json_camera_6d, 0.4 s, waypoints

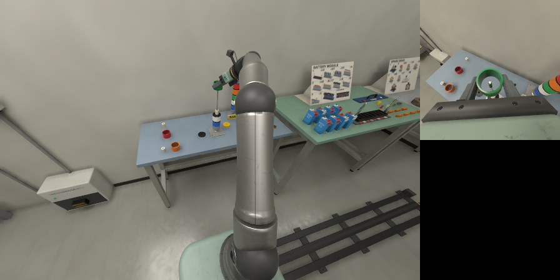R 44 -308 778, -60 13 79, 64 -53 56, 52. Base. Camera 1396, 0 -72 -69
{"arm": {"position": [0.044, -0.308, 0.778], "rotation": [-0.491, -0.839, -0.233, 0.635, -0.528, 0.563], "gripper": 0.052}, "base": [0.000, 0.000, 0.000]}

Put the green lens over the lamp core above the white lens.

{"arm": {"position": [0.044, -0.229, 0.853], "rotation": [-0.492, -0.839, -0.232, 0.635, -0.528, 0.563], "gripper": 0.043}, "base": [0.000, 0.000, 0.000]}
